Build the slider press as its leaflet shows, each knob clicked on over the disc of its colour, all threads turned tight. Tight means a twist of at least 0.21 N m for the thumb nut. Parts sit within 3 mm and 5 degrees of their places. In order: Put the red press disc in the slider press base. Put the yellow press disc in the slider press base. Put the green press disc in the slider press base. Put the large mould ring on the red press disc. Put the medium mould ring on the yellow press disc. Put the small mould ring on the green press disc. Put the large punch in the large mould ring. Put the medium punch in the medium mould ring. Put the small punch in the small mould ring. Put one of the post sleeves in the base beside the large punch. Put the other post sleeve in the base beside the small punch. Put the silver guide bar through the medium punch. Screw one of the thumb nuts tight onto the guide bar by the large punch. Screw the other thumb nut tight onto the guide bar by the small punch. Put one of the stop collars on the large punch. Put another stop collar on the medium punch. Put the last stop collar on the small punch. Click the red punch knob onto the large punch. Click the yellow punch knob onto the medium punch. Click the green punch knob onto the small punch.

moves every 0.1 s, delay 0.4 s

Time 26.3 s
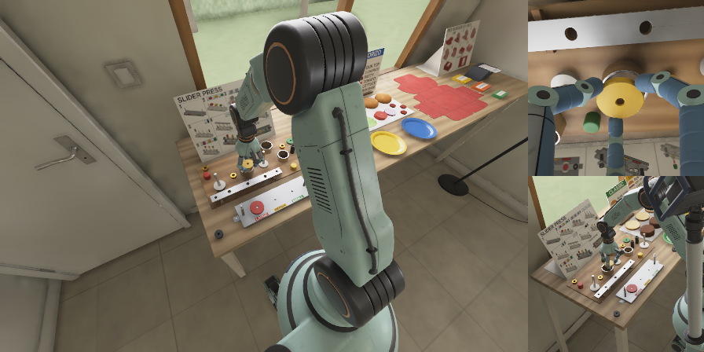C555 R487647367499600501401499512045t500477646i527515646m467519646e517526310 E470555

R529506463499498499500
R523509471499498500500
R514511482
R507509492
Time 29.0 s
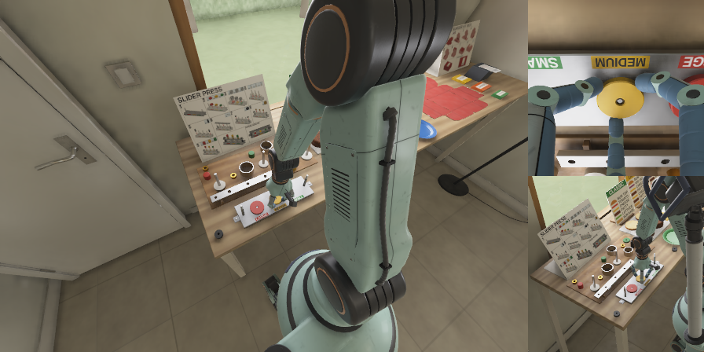C555 R515660334499600501400499505046t500476646i527515646m466519646e526518302 E470555

Rt500493500i511507500m490506499
Rt500498500i508505500m496502499
Rm503498500
Ri502502501m508495501
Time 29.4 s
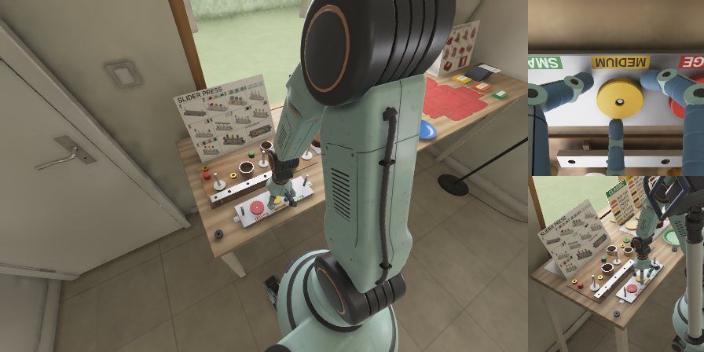C555 R515660334499600501400499505061t500466646i532518646m461522646e526518302 E470555

Ri500500501m510494501
Ri499499501m508495500
Ri498499501m507496500
Ri497498501
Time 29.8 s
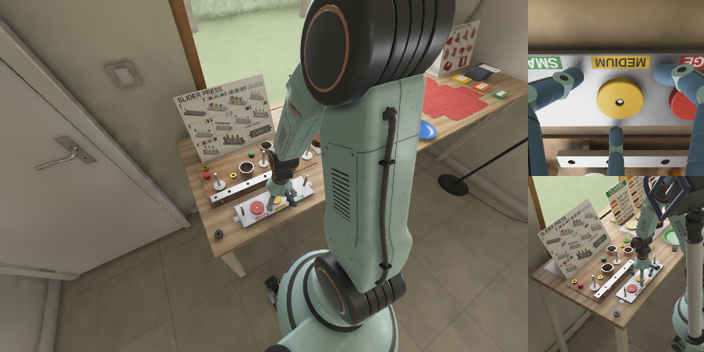C555 R515660334499600501400499505086t500455646i544525646m451529646e526518302 E470555

Ri496498500m501499500
Ri495497500
Ri495497500
Ri495497500
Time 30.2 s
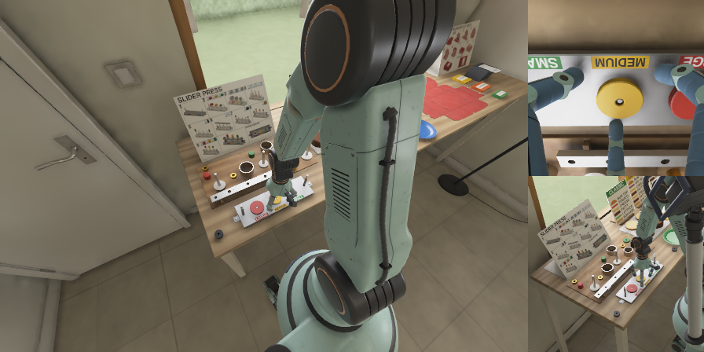C555 R515660334499600501400499505077t500455646i544526646m461523647e526518302 E470555

Ri495497500
hold
Rt500501500i496498500
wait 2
R500496501
R500489502
R503483510501499500500i500499500
R506479524500498500500i501500500
